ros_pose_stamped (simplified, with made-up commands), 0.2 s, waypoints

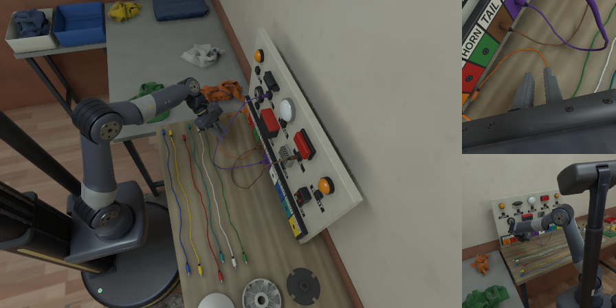R 551 166 104, 46 -49 -74, -74 -68 -1, 18. Base. Camera 394 -395 925, 17 49 -86, 96 -27 4
pose: {position: {x: 0.5505, y: 0.1658, z: 0.1044}, orientation: {x: 0.855, y: -0.376, z: 0.328, w: 0.141}}
gripper: {position: 0.0176}
base: {forward: 0.0000, left: 0.0000, turn_left: 0.000}

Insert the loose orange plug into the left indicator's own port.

pose: {position: {x: 0.5694, y: 0.1347, z: 0.0737}, orientation: {x: 0.853, y: -0.380, z: 0.327, w: 0.143}}
base: {forward: 0.0001, left: 0.0000, turn_left: 0.000}
